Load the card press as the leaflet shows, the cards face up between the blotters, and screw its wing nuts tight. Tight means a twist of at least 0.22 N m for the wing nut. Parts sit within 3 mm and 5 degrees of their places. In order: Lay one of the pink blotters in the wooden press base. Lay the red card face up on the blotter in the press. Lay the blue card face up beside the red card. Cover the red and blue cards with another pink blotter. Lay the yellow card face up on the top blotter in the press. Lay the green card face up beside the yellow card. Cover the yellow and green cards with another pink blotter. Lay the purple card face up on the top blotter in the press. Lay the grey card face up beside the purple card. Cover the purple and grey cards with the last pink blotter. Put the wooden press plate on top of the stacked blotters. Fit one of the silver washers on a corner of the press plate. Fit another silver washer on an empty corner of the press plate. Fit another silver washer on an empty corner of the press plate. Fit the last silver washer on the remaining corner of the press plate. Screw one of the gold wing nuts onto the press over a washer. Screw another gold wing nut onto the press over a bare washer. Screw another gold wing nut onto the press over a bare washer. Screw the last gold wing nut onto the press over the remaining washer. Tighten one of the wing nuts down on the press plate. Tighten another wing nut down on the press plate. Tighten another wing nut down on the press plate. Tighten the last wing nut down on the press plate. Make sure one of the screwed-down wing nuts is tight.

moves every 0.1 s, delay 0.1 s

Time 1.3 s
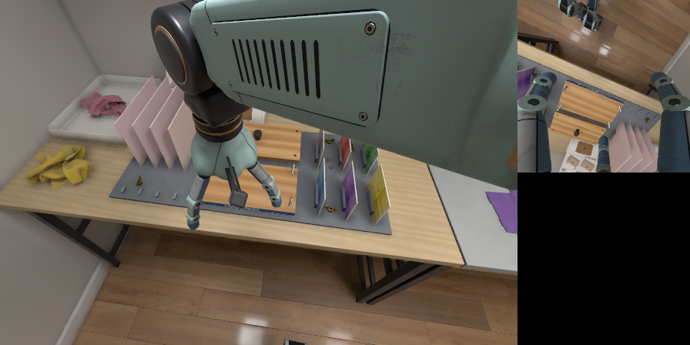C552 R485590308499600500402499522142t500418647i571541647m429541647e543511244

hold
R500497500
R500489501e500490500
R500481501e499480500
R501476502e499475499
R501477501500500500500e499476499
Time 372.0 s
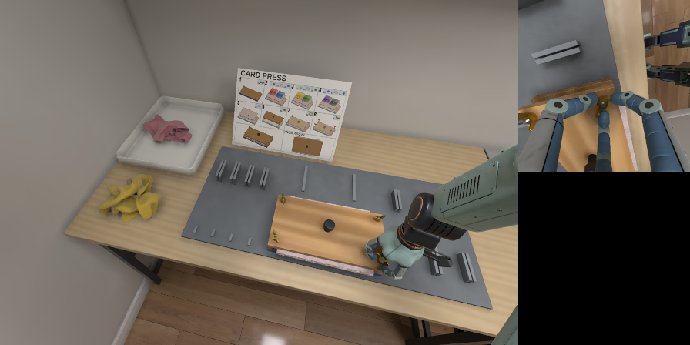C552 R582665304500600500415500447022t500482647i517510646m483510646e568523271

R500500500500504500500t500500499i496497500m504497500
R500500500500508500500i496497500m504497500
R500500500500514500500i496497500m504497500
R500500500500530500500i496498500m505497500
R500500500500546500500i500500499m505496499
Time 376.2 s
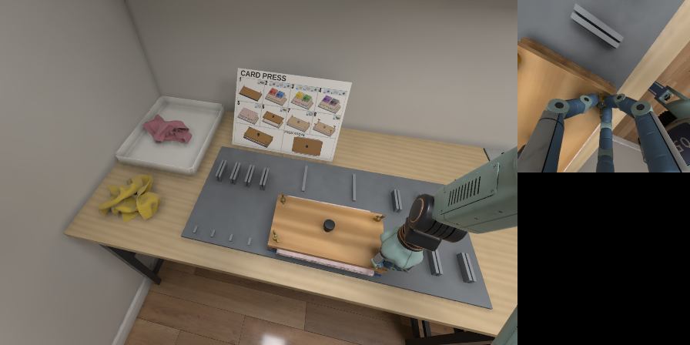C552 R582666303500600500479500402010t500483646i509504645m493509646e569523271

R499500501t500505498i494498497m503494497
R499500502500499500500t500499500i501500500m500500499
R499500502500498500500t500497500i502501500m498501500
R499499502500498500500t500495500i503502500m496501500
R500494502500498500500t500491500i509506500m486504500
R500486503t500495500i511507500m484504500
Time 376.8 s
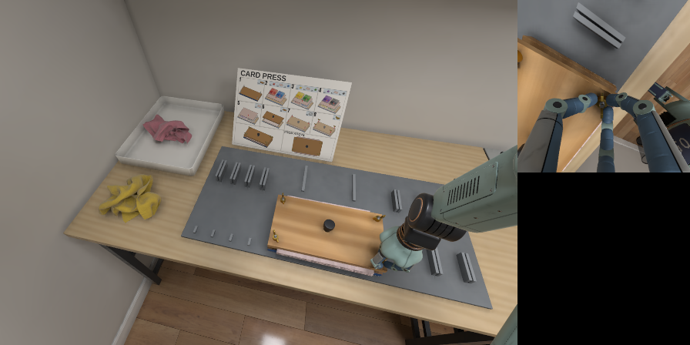C552 R582665303500600500481500402017t500479646i513506646m492512646e568523270

R500484502500484500500t500499500i508505500m484504500
R500489501500461500500i503503501m488501500
R500495501500447500500m496498500
R500498501500442501500m502496500
R500499500500441501500
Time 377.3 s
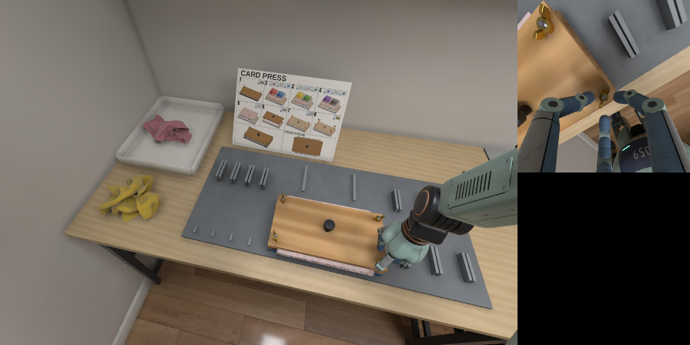C552 R582660304500600500530500405037t500476646i522513647m475516646e567520266

R500500499500441500500
R500500499500442500500
R500500500500442500500m501500501
R500500501500442500500
R500500500500441500500
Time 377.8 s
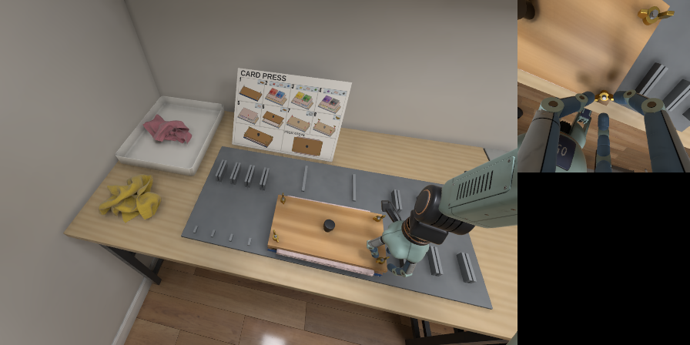C552 R582660304500600500600500495033t500476646i521513647m478512647e567520266

R500500500500441500500
R500500500499442500500
R500500500499443500500
R500500500500443501500
R500500500500441501500
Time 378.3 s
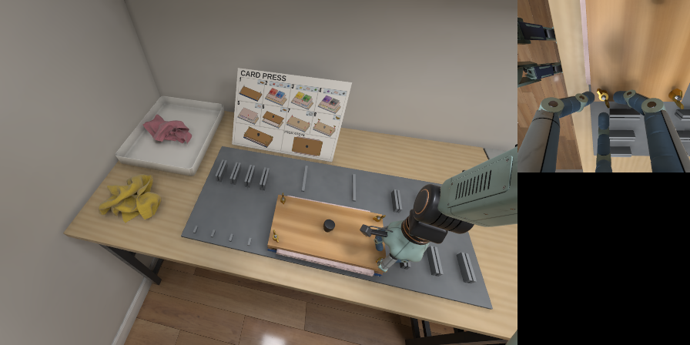C552 R582660304500600500559500581033t500476646i521513647m478513647e567520266

R500500500500442500500
R500500500500441500500
R500500500500441500500
R500500500500441500500
R500500500500441500500
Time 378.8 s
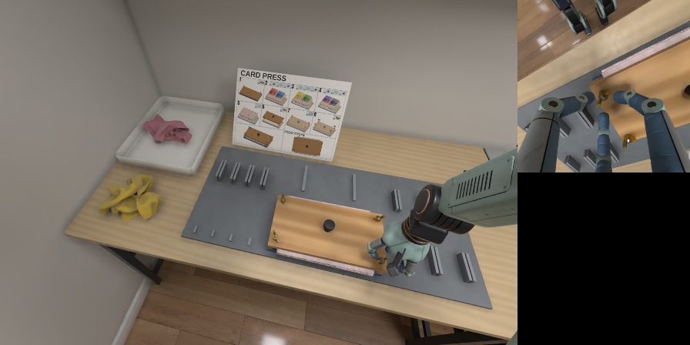C552 R582660304500600500445500584033t500476646i521513647m478513647e567520266

R500500500500441500500
R500500500500442500500
R500500500500441500500
R500500500500441500500
R500500500500441500500
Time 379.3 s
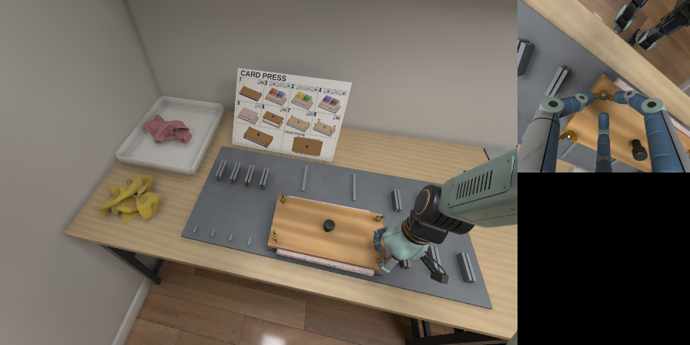C552 R582660304500600500400500500033t500476646i521513647m478513647e567520266

R500500500500442500500
R500504500500456500500
R500511500500481500500
R500514500500496500500
R500511500
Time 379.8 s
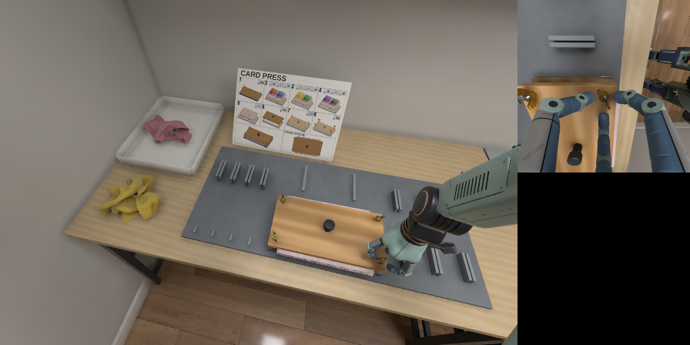C552 R582663304500600500433500426033t500476646i521513647m478513647e568522270

R500506499
R500503500
R500501500
hold
Ri498499500m502499500
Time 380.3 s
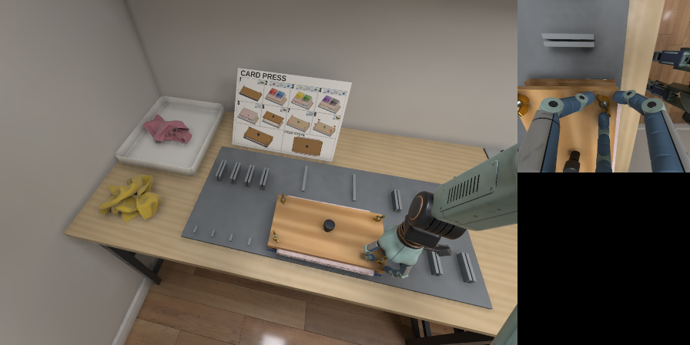C552 R582665304500600500433500426033t500476646i521513647m479512647e568523271

Rt500501500i497498499m503498499
Rt500505499i492495497m508495497
Rt500501500i497498499m503498499
R500501500t500505498i493496497m507496497
R500502500t500501500i500499500m501500500
R500502500t500505499i495497498m505497498
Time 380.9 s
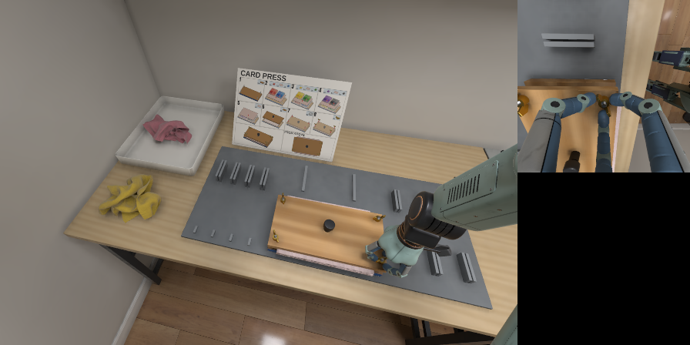C552 R582665304500600500433500426020t500480645i514509645m485508645e569524271

R500503500t500507498i492495496m509495496
R500503500t500498501i505503502m496503502
R500502500t500495502i507504503m493505503
Rt500494503i508504504m492507504
Ri504502502m496503502
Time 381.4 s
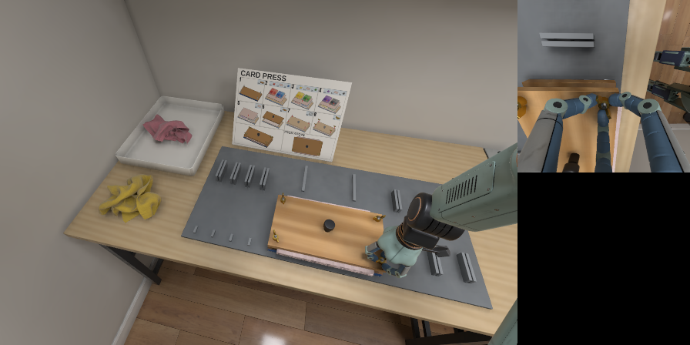C552 R582666304500600500433500426021t500481645i516509646m484509646e569524272

Rm497502501
Rt500500501i501501501m499501501
R500502500t500505500i496498500m504498500
Rt500506500
Rt500506500i495497500m505497500
Rt500506500i495497500m505497500
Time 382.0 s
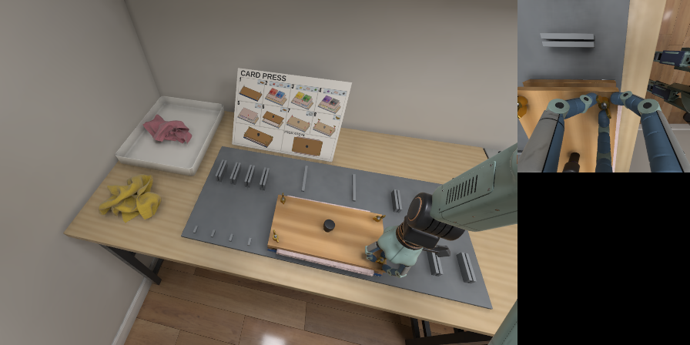C552 R582666304500600500433500426021t500483647i516510647m484510647e569524272

Rt500500499i495497500m505497500
Ri499499499m505497499
Rm506497499
Rm506497499
Rt500503499i495498498m504499498
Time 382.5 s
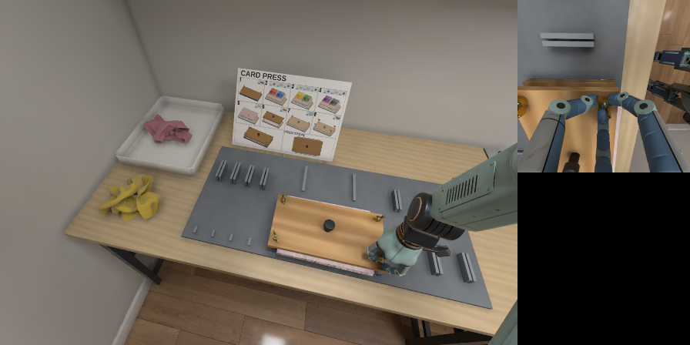C552 R582666304500600500433500426015t500484646i515508647m488506647e569524272

Rt500508497i488494495m510495494
Rt500512494i483491490m516492490
Rt500512494i482490490m518492489
hold
Ri484490491m516492491
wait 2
R501502500500505500500
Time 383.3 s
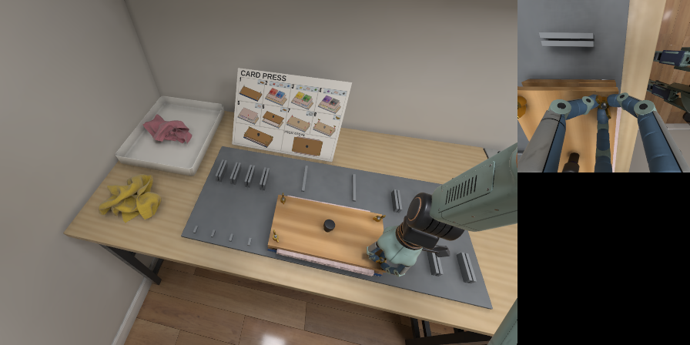C552 R582666304500600500433500426011t500486646i512507646m489505646e569524272

R501502500500525500500
R501502500500545500500
R501502500500553500500
R500502499500556500500
R500502499500555500500
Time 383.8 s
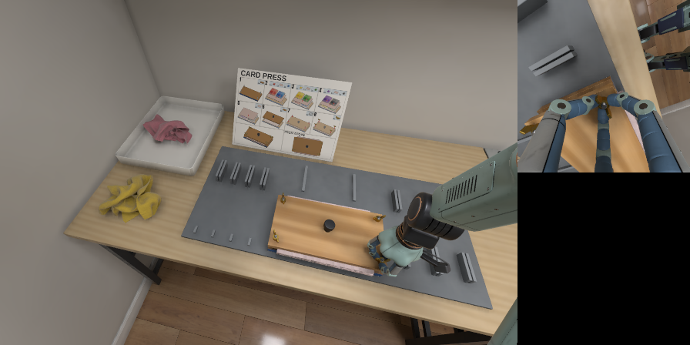C552 R582666304500600500402500482011t500486646i514506646m489505646e569524272

R500503499500555500500i483493491
R500502499500557500500
R500502499499556500500
R499503499499555500500
R499503498500556500500
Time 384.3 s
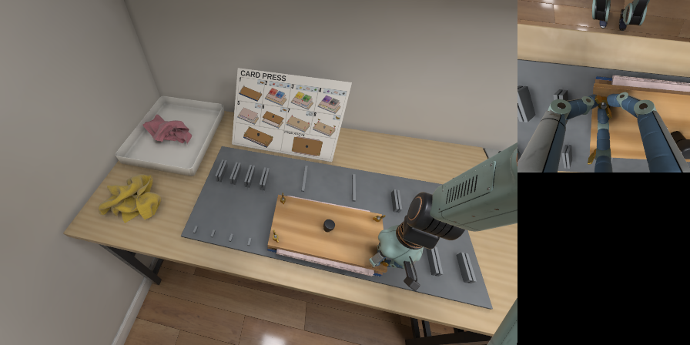C552 R582666305500600500433500575011t500485646i513507646m490505646e569524272

R499502498500557500500
R498502499500556500500
R498502499500556500500
R498503499500556500500
R498503500500555500500
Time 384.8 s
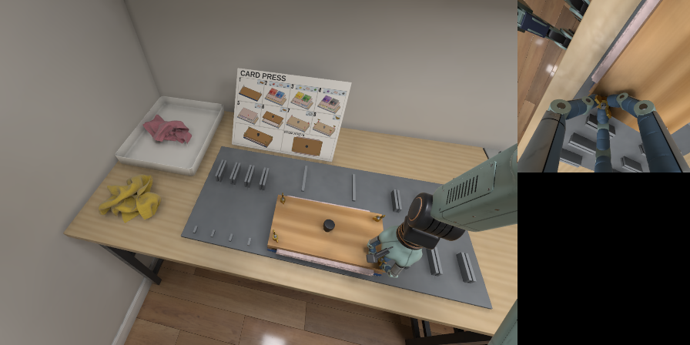C552 R582667304500600501531499595011t500485646i512507646m490505646e569524272

R498502500500555500500
R498502500500556501500
R498502501500556501500t500512494i485490491m514491491
R498502501500556500500
R498502502500556500500
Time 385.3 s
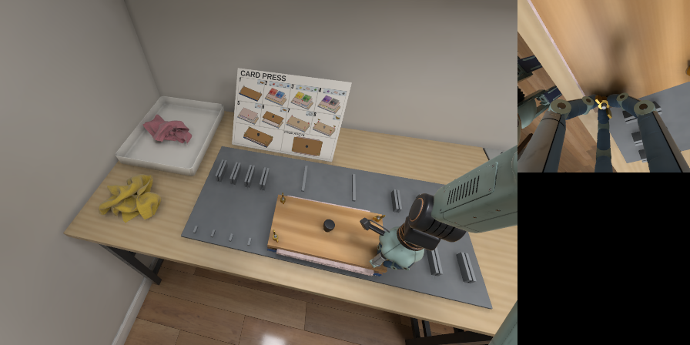C552 R582667304500600501594500533011t500486646i512507646m490506646e569524272

R498502502500557500500
R499502502500557500500
R499502502500556500500
R499502502500555500500
R500502502500555500500
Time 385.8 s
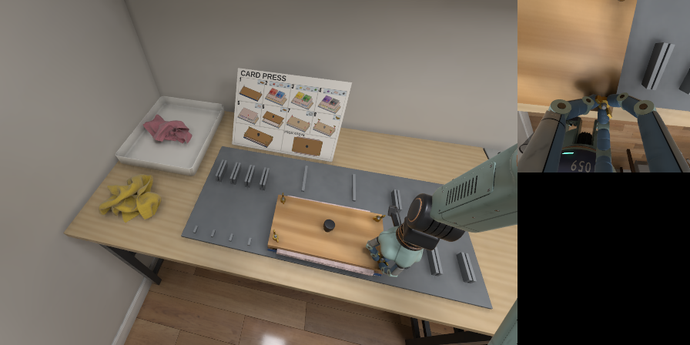C552 R582667304500600500570500428011t500486646i512507646m490506646e569524272

R500502502500556500500
R500502502500557500500
R501502502500551500500
R501502501500531500500i484491491m513490492
hold
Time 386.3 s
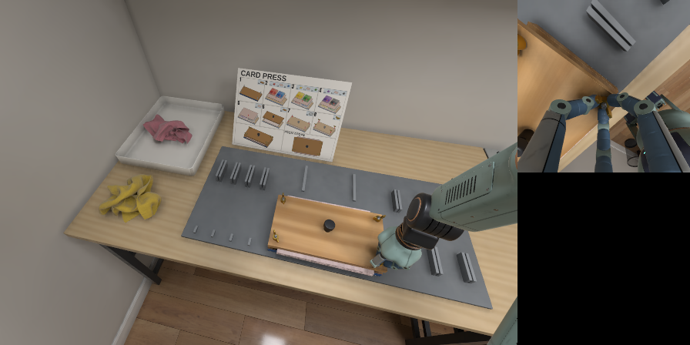C552 R582667304500600500481500402011t500486646i513507646m490506646e569524272

hold
R501502501500501500500
R500500500500500500500t500509496i488493494m510492494
R501501500t500503499i496497498m503497498
R501502501500501500500t500499500i501500500m499501500
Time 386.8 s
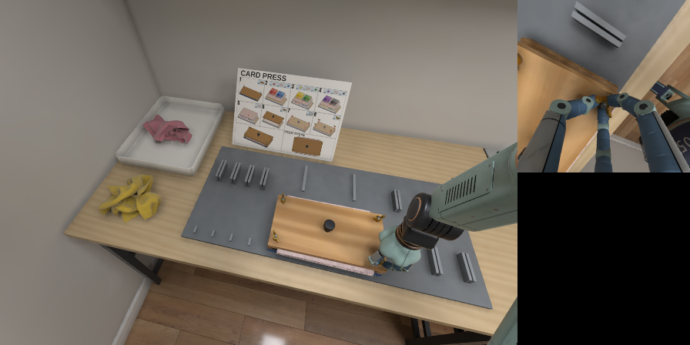C552 R582667304500600500478500402011t500485646i512507646m489505646e569524272

Rt500497500i503501500m498502500
Rt500495500i504502500m496503500
Rt500487500i511506500m487508500
R501502500t500485501i512507501m485509501
Rt500485501i512507501m485509501
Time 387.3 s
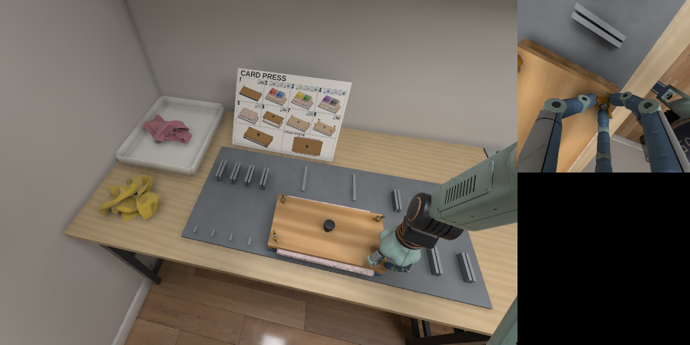C552 R582667304500600500477500403026t500478645i518511645m483510645e569524272

Rt500489501i509505501m489507501
Rt500496501i504502501m495503501
Rt500504500i493496498m506497499
Rt500511498i485491495m514492496
Rt500514496i481489492m518489493
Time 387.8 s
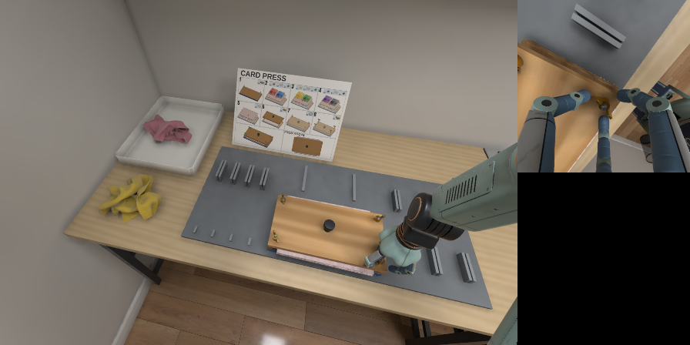C552 R582667304500600500477500403035t500472645i521512645m479512645e569524272

R499502499500500500500i487492494
R500500500t500495503i509505504m492505504
R500498501t500491504i512507506m487508506
R500496501t500490504i514508506m486509506
R500490500500498500500t500493503i505503502m495503502
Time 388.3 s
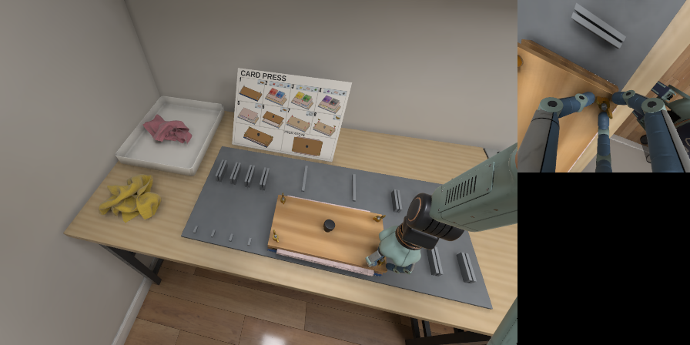C552 R582666304500600500477500403038t500473646i524513647m477513647e569524272

R500483501500494500500t500499501i500501500
R501481503500482500500t500502499i498499499m502499499
R502483506500469500500
R502489509500456500500
R502494511500447500500
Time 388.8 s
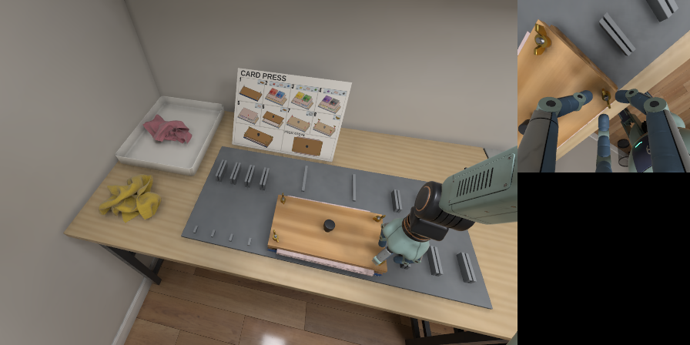C552 R582658307500600501522501402039t500473646i524514647m476514646e566520266

R503497511499443500500
R503499511500441500500
R503500511500442501500
R503500511500442501500
R503501511500441500500
